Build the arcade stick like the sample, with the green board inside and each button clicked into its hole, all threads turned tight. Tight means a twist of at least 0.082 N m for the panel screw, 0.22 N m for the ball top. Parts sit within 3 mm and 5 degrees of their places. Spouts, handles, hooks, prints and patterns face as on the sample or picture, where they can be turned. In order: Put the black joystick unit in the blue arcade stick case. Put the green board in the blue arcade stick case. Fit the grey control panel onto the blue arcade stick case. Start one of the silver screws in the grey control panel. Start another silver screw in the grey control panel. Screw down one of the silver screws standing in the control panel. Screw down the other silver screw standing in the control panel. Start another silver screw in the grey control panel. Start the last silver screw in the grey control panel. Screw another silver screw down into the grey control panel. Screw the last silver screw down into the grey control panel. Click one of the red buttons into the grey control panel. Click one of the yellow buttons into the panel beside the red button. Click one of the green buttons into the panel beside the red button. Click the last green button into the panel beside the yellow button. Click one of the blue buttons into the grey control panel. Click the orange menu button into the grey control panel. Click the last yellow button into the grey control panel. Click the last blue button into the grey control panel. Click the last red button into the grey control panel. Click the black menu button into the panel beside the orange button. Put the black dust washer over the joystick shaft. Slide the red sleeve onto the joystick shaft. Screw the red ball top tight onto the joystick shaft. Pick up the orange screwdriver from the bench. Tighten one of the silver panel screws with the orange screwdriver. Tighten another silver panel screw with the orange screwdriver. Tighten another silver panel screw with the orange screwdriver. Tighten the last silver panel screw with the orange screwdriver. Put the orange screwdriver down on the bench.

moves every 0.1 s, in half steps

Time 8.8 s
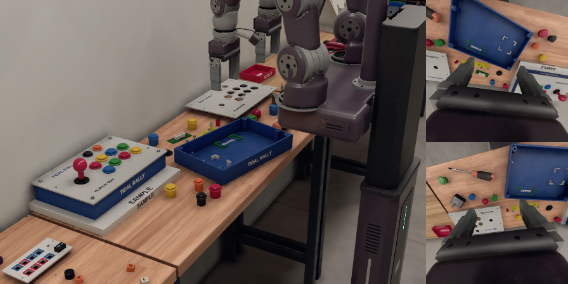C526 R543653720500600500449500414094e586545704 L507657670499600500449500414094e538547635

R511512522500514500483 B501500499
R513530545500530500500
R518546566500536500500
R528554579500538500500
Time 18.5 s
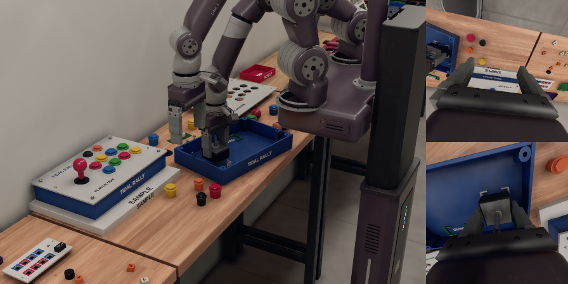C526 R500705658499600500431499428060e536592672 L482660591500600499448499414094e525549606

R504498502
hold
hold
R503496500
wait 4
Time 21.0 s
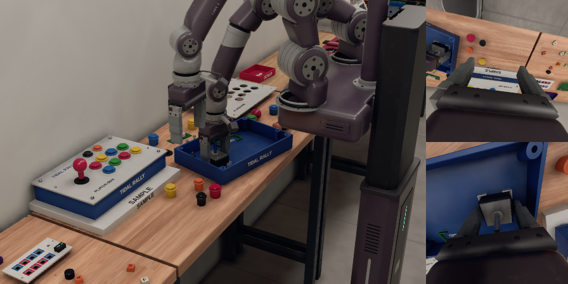C526 R499712658500600500431500428071e534597671 L482660591500600499448499414094e526549606

R503462500
R500444503
R496432508
R484424529
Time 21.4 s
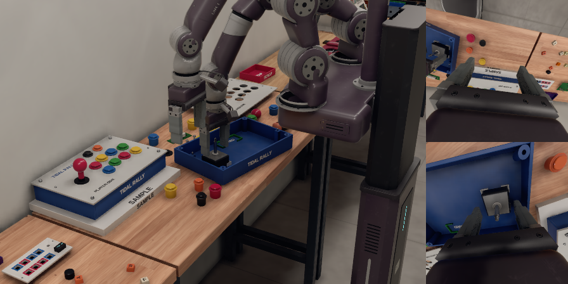C526 R499701659500600500431500428071e537589673 L482660591500600500448499414094e526549606

R470430554500502500500
R457462576
R450496591
R448522595
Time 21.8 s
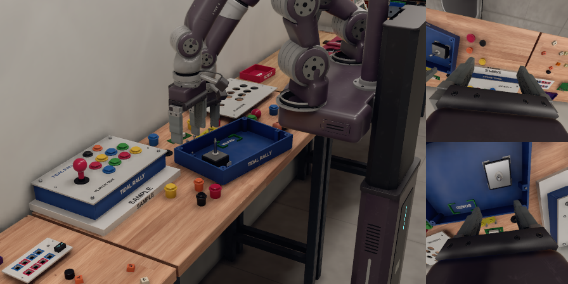C526 R491693673500600500430500429071e535585683 L482659591500600500448499414094e526549606

R448532595
R448538595
R450538594
R451542593
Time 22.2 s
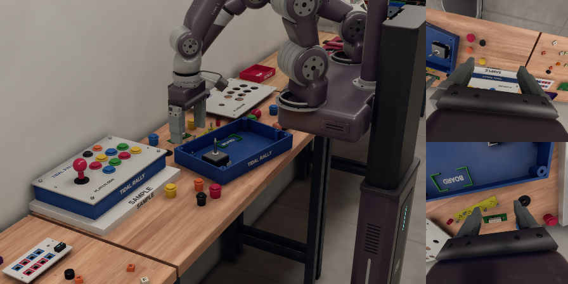C526 R479700693501600500430500428071e529596695 L482660591500600500448499414094e526549606

R455544587
R466544569
R477538546
R489522523
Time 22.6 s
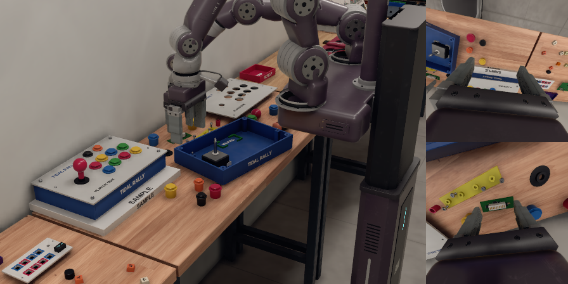C526 R470709707501600500430500429071e525610704 L482660591500600499448499414094e526549606

R498508507
hold
hold
hold
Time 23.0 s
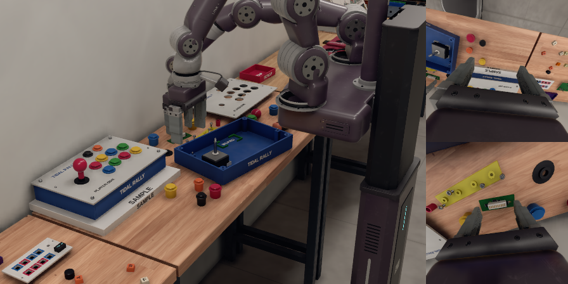C526 R470710708500600500430500428071e525612704 L482660591500600499449499414094e526549606

hold
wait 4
R503506500498502501487
R502514499
R503520500
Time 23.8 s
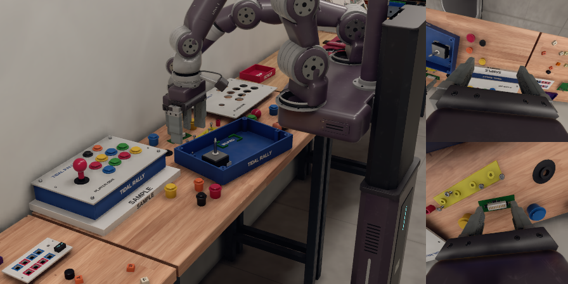C526 R470712708499600500429499429058e525613704 L482660591500600499448499414094e526549606

R503520500
R503516500
R503510500
R503504500
